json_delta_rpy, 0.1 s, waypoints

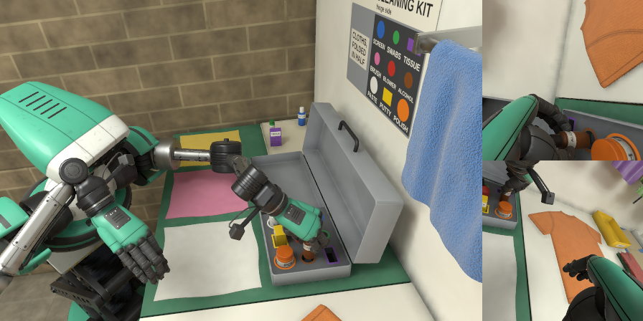R 488 -92 173, 0 0 -100, 100 0 0, 96, tips 15 -12 123, 21 106 124, 4 106 125, -13 107 122, -28 104 102. L 735 176 94, 2 41 -91, -100 5 -1, 20, tips 15 -28 124, 23 -61 125, 6 -63 125, -10 -43 56, -22 -42 51. Base. Camera 967 -340 707, -52 66 -55, 82 56 -10

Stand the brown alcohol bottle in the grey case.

{"right": {"position": {"x": 0.3, "y": 0.7, "z": -0.7}, "rotation": {"roll": 0.2, "pitch": 0.1, "yaw": 0.1}}, "left": {"position": {"x": 0.0, "y": -2.5, "z": -2.2}, "grip": 0.05, "thumb": {"thumb_x": 1.4, "thumb_y": -13.2, "thumb_z": -3.8}, "index": {"index_x": -0.8, "index_y": 5.5, "index_z": -1.0}, "middle": {"middle_x": 0.4, "middle_y": 6.5, "middle_z": -1.8}, "ring": {"ring_x": -0.1, "ring_y": -0.3, "ring_z": -0.2}, "little": {"little_x": 0.5, "little_y": 0.5, "little_z": 0.7}}, "base": {"forward": 0.1, "left": 0.1, "turn_left": -0.1}}
